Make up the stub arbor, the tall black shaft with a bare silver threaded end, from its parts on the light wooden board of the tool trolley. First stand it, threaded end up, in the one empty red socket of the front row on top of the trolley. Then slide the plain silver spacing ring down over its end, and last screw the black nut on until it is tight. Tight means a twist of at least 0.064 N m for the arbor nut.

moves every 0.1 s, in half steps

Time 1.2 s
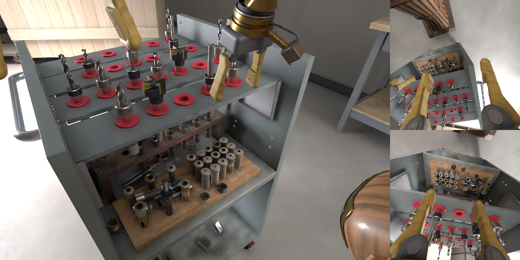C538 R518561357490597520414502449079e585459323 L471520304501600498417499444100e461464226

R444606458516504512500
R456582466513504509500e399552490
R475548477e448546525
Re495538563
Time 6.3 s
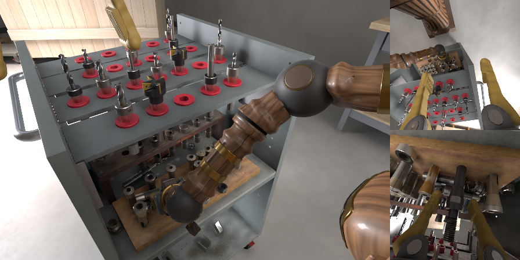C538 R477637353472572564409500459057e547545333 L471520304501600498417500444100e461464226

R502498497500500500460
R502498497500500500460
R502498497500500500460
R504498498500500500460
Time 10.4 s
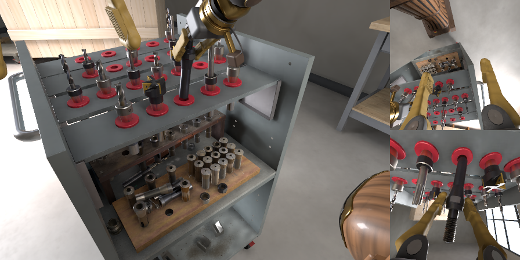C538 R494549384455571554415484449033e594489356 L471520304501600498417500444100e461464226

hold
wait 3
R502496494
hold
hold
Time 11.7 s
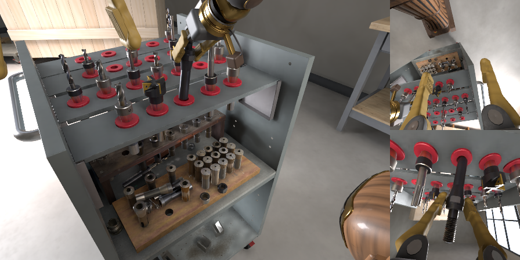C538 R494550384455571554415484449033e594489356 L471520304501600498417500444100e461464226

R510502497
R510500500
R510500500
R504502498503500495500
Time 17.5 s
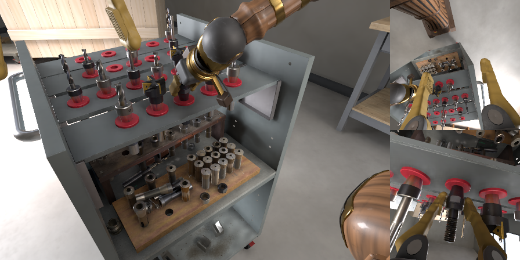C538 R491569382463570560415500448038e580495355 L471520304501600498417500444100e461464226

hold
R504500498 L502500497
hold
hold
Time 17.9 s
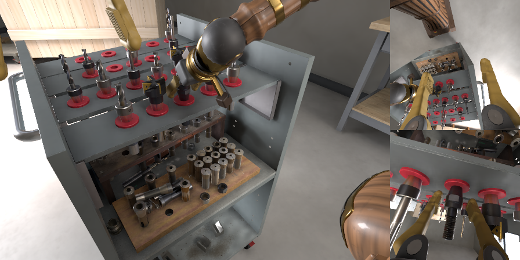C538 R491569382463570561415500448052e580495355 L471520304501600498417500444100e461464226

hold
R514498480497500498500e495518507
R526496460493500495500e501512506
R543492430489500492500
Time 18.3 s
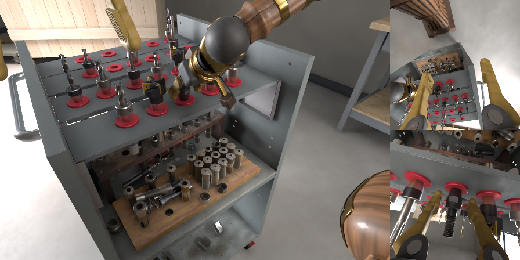C538 R493569378464572559415500448052e581495355 L471520304501600498417500444100e461464226

R552492409484500491497
R560498398481500489500
R565512394479500488500e509496501
R562538402482498487500e500516507 L502498497
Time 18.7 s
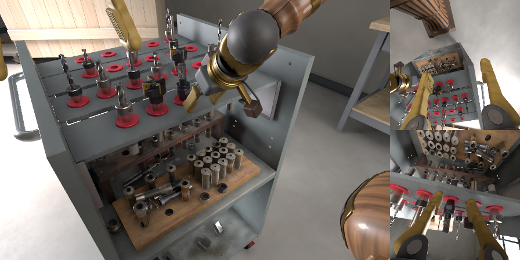C538 R503569362468580551415499448049e585490354 L471520304501600498417500444100e461464226

R557566413485496490500e490536515
R548594433489496492500e479556519
R538610451492496494500e472570522
R530618465492496494500
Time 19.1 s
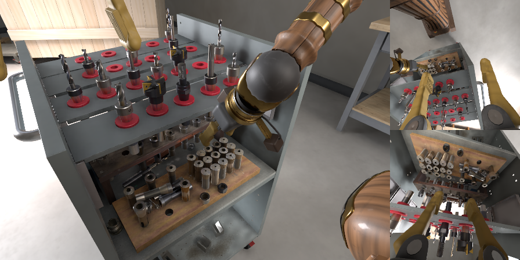C538 R511585351471584545416500446049e583495356 L471520304501600498417500444100e461464226

R525622471493494495500
R519622477
R516624482497496498497
R512624486e470602508
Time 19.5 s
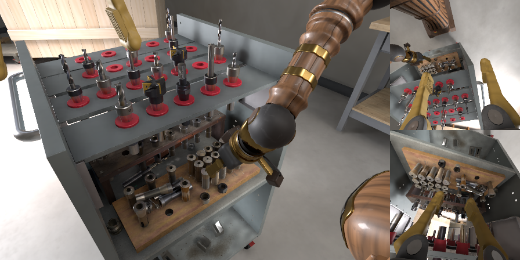C538 R514607348472586542417500444046e577509358 L471520304501600498417500444100e461464226

R509622491e475606504
R507618493e480606501
R505610496
R503590495
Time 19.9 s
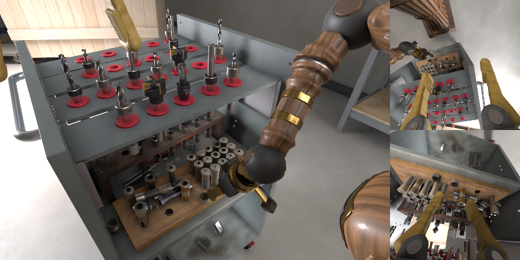C538 R515628347472586542417500444046e573526359 L471520304501600498417500444100e461464226

R502568497499500502497
R502538497
hold
hold
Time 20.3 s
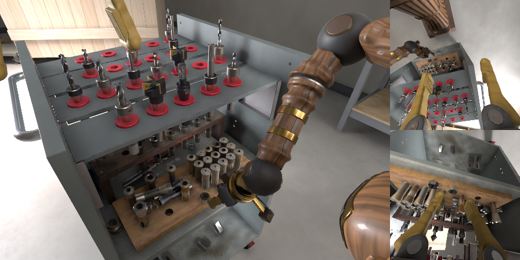C538 R515634347471586541417499444043e573534358 L471520304501600498417500444100e461464226

R502500497
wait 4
R503498500
hold
hold
R497510508508500503500
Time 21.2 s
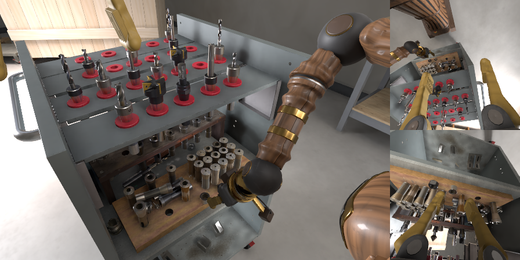C538 R514635347471587541418499443043e573534358 L471520304501600498417500444100e461464226

R490522517513500506500
R483540527521500512500
R478546534523500516500
R477548535523500516500
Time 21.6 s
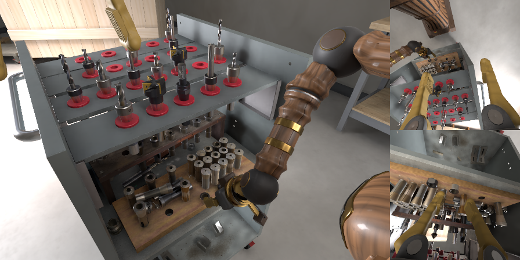C538 R512640352466580549417500444043e571540356 L471520304501600498417500444100e461464226

R478542534520500514500
R482536529513500509500
R485532524
R487530522503500502500
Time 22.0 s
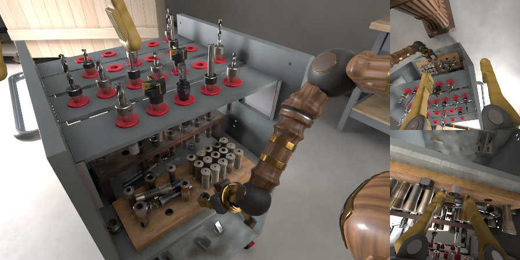C538 R508647358461573556418500443043e570549353 L471520304501600498417500444100e461464226

R487530522
R487530522
R486526520
R494518513
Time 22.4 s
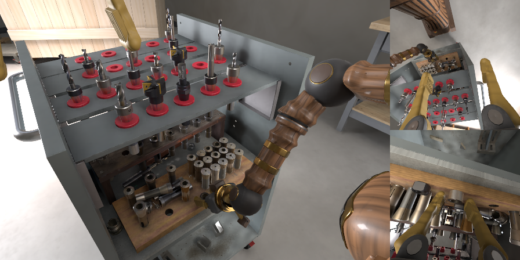C538 R505653362461573557417500444043e569553351 L471520304501600498417500444100e461464226

hold
R503500500
hold
R501498498500500500460
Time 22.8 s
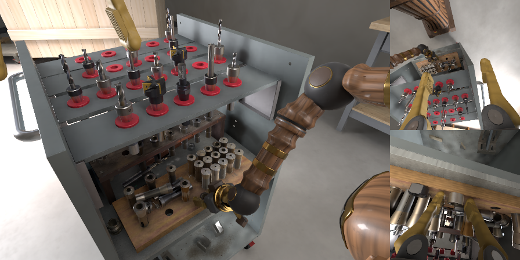C538 R504654363461573556417500444043e569554351 L471520304501600498417500444100e461464226

R501498498500500500460
R501498498500500500461
hold
hold
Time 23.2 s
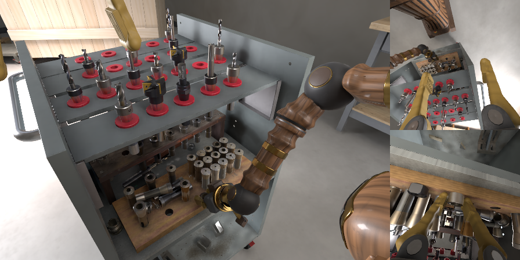C538 R504654363461573556417499444030e569554351 L471520304501600498417500444100e461464226

hold
R504478498
R504456498
R505430496
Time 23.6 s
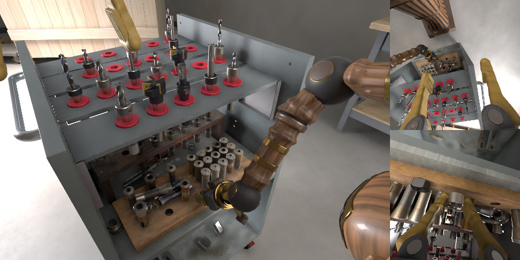C538 R504650363461573556418499443030e569551352 L471520304501600498417500444100e461464226

R506414495
R507396493
R509382491
R510374490
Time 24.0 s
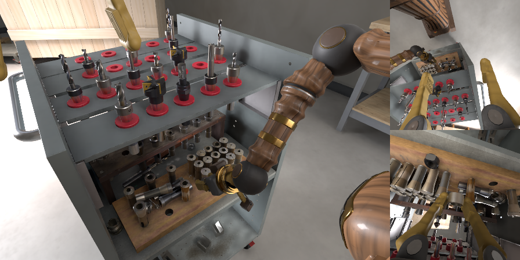C538 R505632362461573556418499443030e571538356 L471520304501600498417500444100e461464226

R513372489
R511370491500500497500
R510370493498498496500
R508370496495496494500
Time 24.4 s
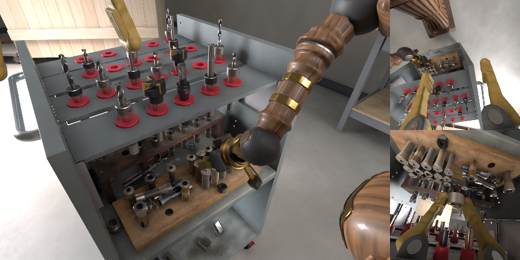C538 R507610361461574555418500443030e575520359 L471520304501600498417500444100e461464226

R508370496492494494500
R507370497490494493500e547404496
R507370497490492493500
R507370500489492492500
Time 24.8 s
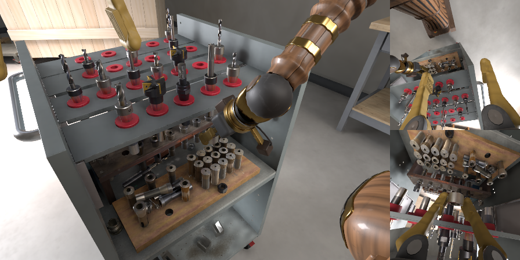C538 R508588361462578550421500439030e583501358 L471520304501600498417500444100e461464226

R507370500490492490500
R507370497491492491500e547430479
R506370499490492493500e546444481
R503372502489492492500e540458485
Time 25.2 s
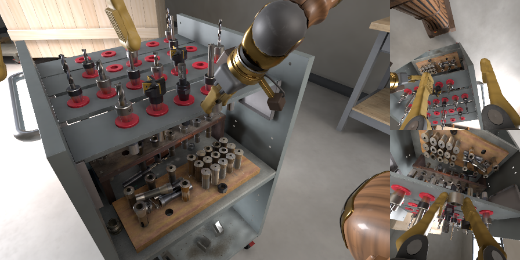C538 R509566361464583543424500435030e594485354 L471520304501600498417500444100e461464226

R496376512489492492500e529470486
R475394531495494497500e502490494
R453418555500496500500e474510501
R435452574507498505500e449530510
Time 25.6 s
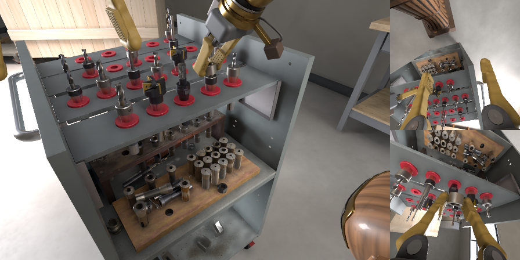C538 R504548368465585539426500433030e599479351 L471520304501600498417500444100e461464226

R429476579507500507500
R439496569509500509500
R452504554
R467512536
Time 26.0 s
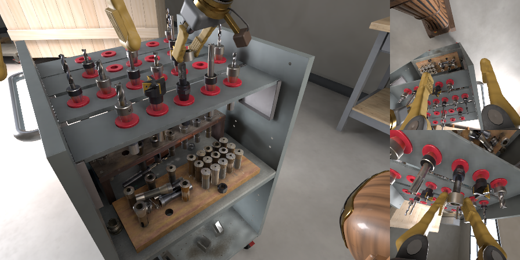C538 R493547380462582542426500433030e591483352 L471520304501600498417500444100e461464226

R475514524503500502500
R488512514
R497506505
hold
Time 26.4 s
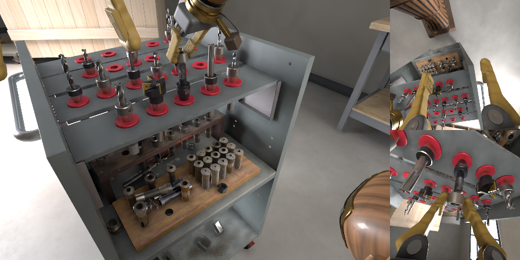C538 R490549383461582543426500433030e588485352 L471520304501600498417500444100e461464226

hold
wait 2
R502500494
R500502493
R499506494
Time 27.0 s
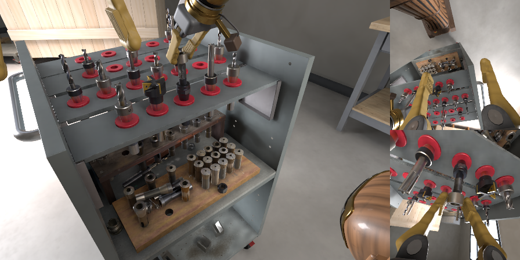C538 R490549383461582543426500433030e588485352 L471520304501600498417500444100e461464226

R501508496
R503508495
R507504493
R509502491502500501500
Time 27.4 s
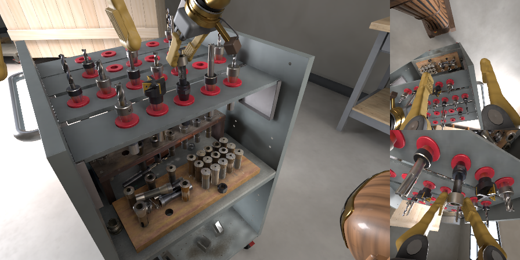C538 R490551382461582543426500433030e587485352 L471520304501600498417500444100e461464226

R507502493503500502500e487526511
R506502495508500506500
R505502493512500511500
R505506493514500512500
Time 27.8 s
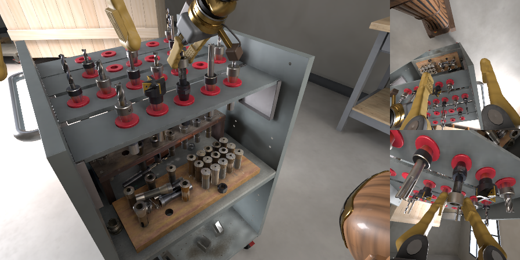C538 R491552382457577547426500433030e589485353 L471520304501600498417500444100e461464226

R503508495514500512500
R503510495
R502510497
R502506497502500501500
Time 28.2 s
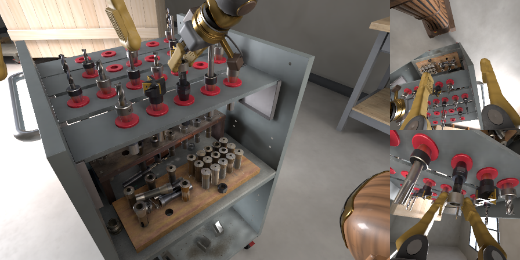C538 R491553382454573550426500433030e589485353 L471520304501600498417500444100e461464226

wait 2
R503500495
hold
R503502495
R502514497
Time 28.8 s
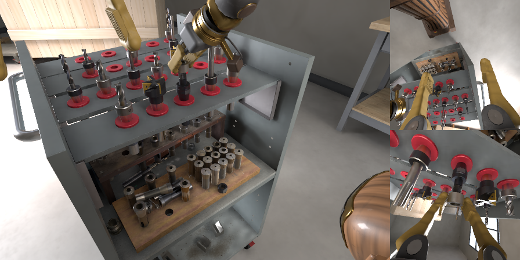C538 R491554382454573551426500433030e589485353 L471520304501600498417500444100e461464226

R502532497
R502544497
R503546495
R503532495
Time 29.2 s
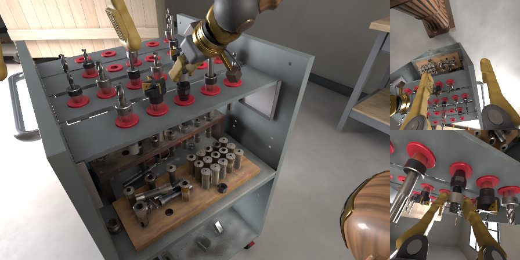C538 R491560382454573551426500433030e588488354 L471520304501600498417500444100e461464226

R503518495500500500520
hold
hold
hold
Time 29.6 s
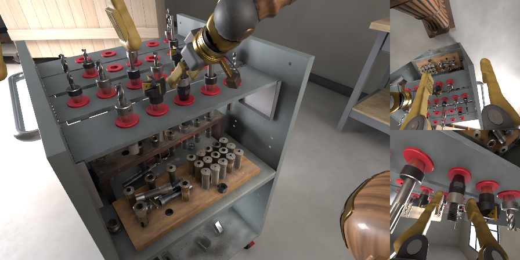C538 R491563382454573551426500433050e587489354 L471520304501600498417500444100e461464226

hold
hold
R519498480497500498500
R538496461493500495500e508504506
R562492434491500491500e525492503
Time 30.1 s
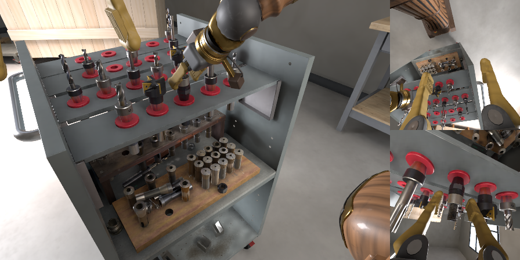C538 R493563379455574549426500433050e589488354 L471520304501600498417500444100e461464226

R579492414488500489500e533486502
R588506403485500487500e533488502
R591526403482502484500e527498504
R580564419478504482500e505522513
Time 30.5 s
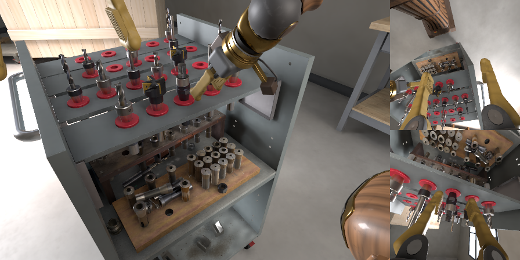C538 R507563365460581543426499433050e597483354 L471520304501600498417500444100e461464226

R566596439477506481500e484544523
R549622462477508481500e466566530
R539632476478508482500e458578531
R533636484478508482500e456588530
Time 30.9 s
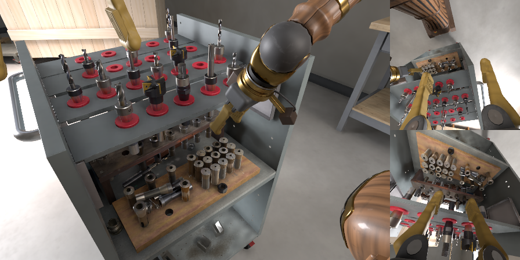C538 R517582357470589534423499436050e594491357 L471520304501600498417500444100e461464226

R531638490480506483500e458594529
R530636496480506483500e464596526
R529636501482506484497e465600522
R527636507482506484500e468602517
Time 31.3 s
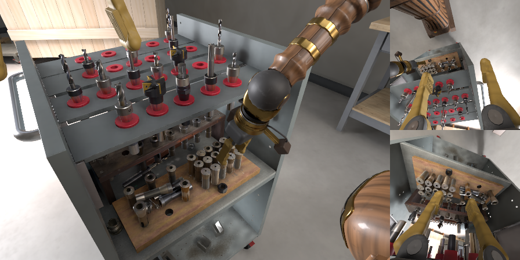C538 R521606357481595523421499439050e589505362 L471520304501600498417500444100e461464226

R525634510482506487500e467608511
R522630513482506487500e469604505
R521622515484506488500e474604501
R518600513487506491500
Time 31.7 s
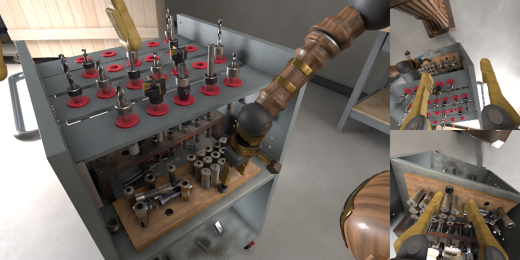C538 R525629359490599513419499442047e585521363 L471520304501600498417500444100e461464226

R516576509490504493500
R509542504
R507518500
hold
